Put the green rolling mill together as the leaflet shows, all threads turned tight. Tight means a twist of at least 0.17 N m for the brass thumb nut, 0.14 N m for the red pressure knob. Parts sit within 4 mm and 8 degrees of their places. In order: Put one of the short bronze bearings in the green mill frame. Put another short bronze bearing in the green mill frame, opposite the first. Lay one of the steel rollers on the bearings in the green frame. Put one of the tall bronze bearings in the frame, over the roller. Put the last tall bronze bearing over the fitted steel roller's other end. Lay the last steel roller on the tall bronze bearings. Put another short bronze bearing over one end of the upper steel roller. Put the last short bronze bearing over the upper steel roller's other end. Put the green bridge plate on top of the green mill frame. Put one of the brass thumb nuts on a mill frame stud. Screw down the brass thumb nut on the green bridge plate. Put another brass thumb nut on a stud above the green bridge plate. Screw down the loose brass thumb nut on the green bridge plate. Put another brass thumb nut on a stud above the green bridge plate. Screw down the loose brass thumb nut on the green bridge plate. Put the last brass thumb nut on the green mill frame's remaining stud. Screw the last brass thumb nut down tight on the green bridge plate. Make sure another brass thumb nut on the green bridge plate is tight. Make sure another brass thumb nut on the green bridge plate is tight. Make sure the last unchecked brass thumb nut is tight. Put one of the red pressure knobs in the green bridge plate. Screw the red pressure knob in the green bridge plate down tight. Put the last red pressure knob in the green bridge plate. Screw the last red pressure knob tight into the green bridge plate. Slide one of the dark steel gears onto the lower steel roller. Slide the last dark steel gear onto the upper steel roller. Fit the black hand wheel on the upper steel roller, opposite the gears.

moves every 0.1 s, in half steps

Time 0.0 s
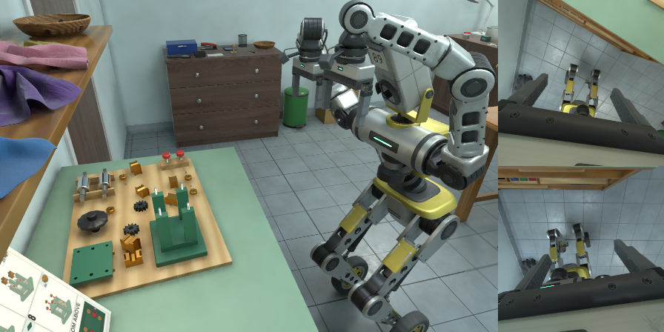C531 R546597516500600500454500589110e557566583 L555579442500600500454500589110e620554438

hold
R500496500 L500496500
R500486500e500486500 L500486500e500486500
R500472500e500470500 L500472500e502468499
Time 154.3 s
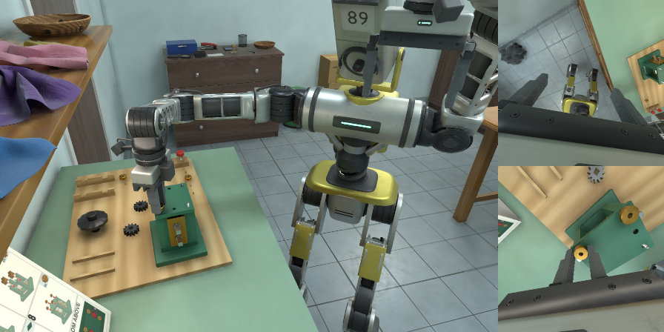C531 R447625414500600500516500599024e450589483 L561547381500600500409500541110e615521419

R497500499498618501500
R497500499500618500500
R497500499500618500500
R497500499499618503500
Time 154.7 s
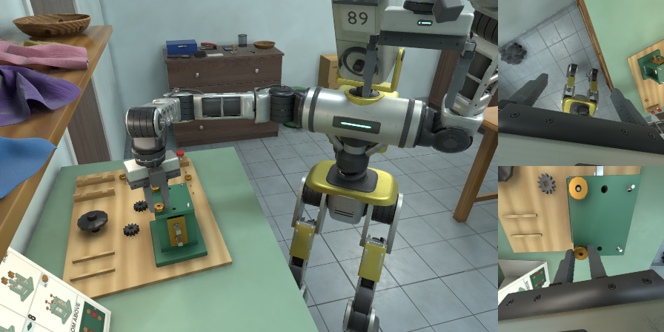C531 R447625414500600500592500540024e450589483 L561547381500600500409500541110e615521419

R496500498499618503500
R496500498498616501500
R496500498499616503500
R496500500501618502500e501496502
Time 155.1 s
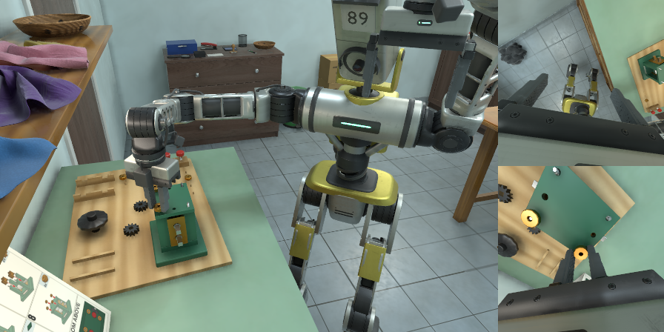C531 R447625414500600500593500464024e450589483 L561547381500600500409500541110e615521419

R496500500498618501500
R496500500499618503500
R496500500501618502500
R496500500501618502500
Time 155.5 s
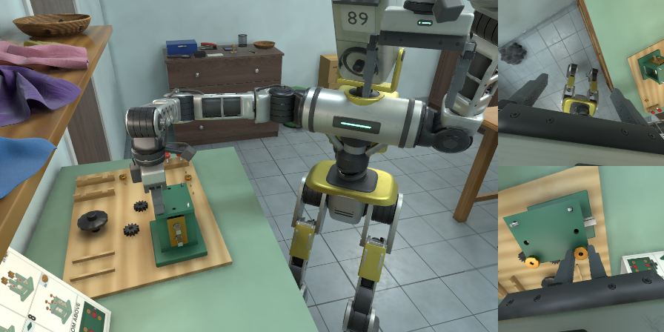C531 R447625414500600500531500405024e450589483 L561547381500600500409500541110e615521419

R496500500499618503500
R496500500499618503500e501492502
R496500500501618502500
R497500502500618500500
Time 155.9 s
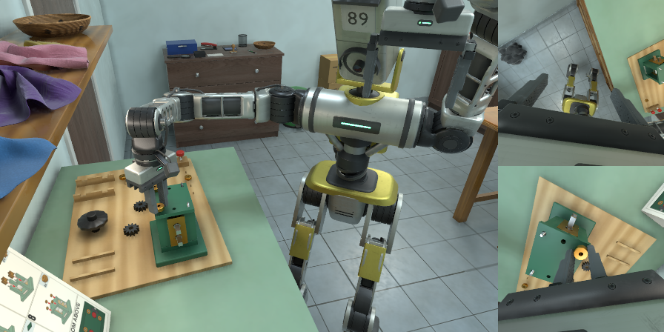C531 R447625414500600500445500416024e450588483 L562547381500600500409500541110e615521419

R497500502498610501500
R498500501501568502500
R496500500501524502500
hold
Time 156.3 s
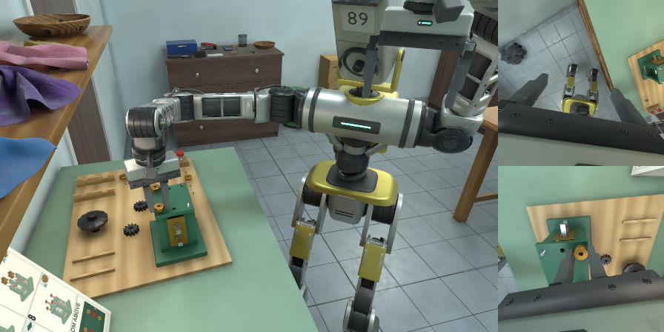C531 R447625414500600500411500455024e450589483 L562547381500600500409500541110e615521419

hold
R500500500500500500500
hold
hold
hold
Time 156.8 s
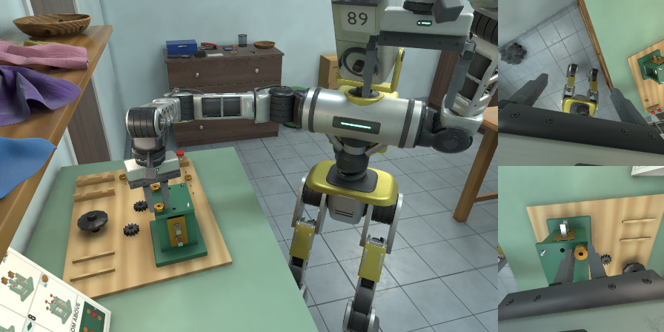C531 R447625414500600500411500455024e450589483 L561547381500600500409500541110e615521419

R500500500500500500510
R500500500500500500508
hold
R500500500
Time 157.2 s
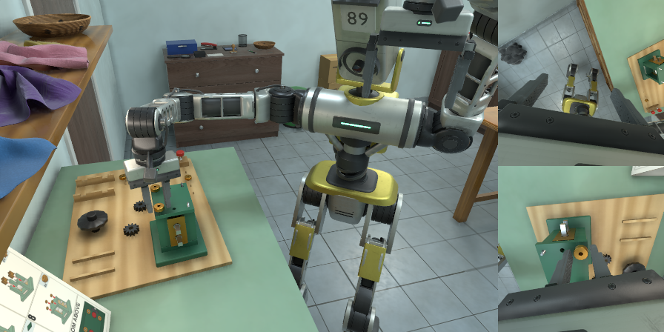C531 R447625414500600500411500455032e450589483 L561547381500600500409500541110e615521419

R500500500500482500500
R499500498500438500500
R497500499500402500500
R500500500500390500500
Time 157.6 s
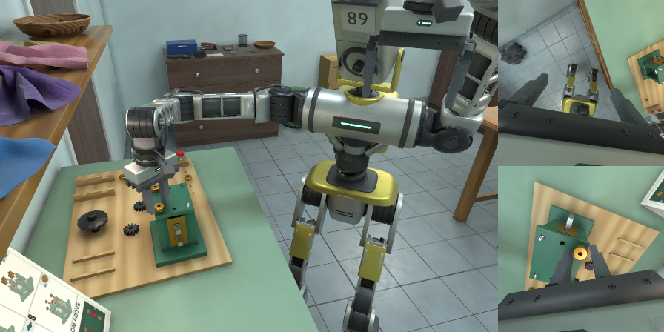C531 R446625414500600500437500422032e450589483 L561547381500600500409500541110e615521419

R500500500500388500500
R500500500500386500500
R500500500500386500500
R500500500500386500500
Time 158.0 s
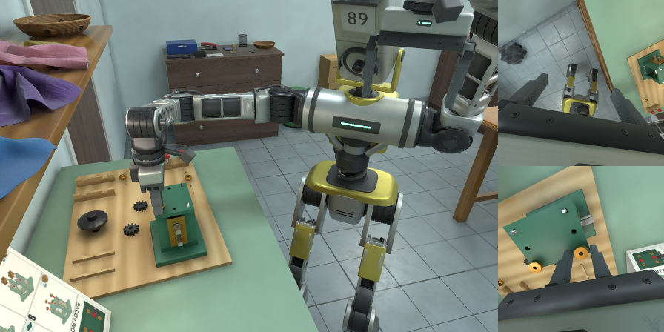C531 R446625414500600500529500404032e450589483 L561547381500600500409500541110e615521419

R500500500500386500500e501494502
R500500500500386500500
R500500500500386500500
R500500500500386500500
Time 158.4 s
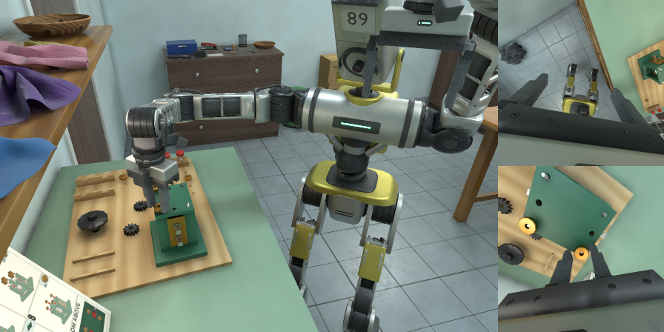C531 R446625414500600500592500461032e450589483 L561547381500600500409500541110e615522419

R500500500500386500500
R500500500500386500500
R500500500500386500500
R500500500502386499500
